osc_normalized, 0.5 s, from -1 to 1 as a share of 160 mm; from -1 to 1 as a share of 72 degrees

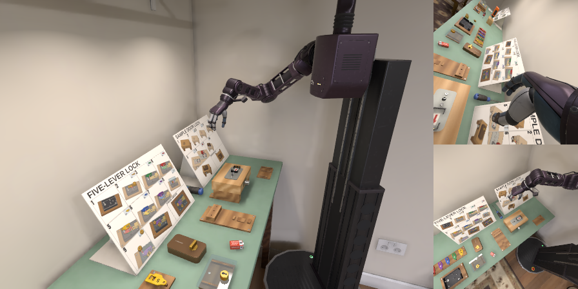R 496 -134 314, 7 -4 -100, 78 63 2, 46, tips 12 10 105, 20 68 106, 5 68 105, -8 34 55, -18 33 50. Base. Camera 553 948 652, -4 -93 -37, -100 5 -2

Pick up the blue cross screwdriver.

[0.015, 0.004, -0.006, 0.000, 0.000, 0.000, -0.13, 0.000, 0.000, 0.000, 0.000, 0.000, 0.000, 0.000, 0.000, 0.000, 0.000, 0.000, 0.000, 0.000, 0.000, 0.000, 0.006, 0.007, 0.000]
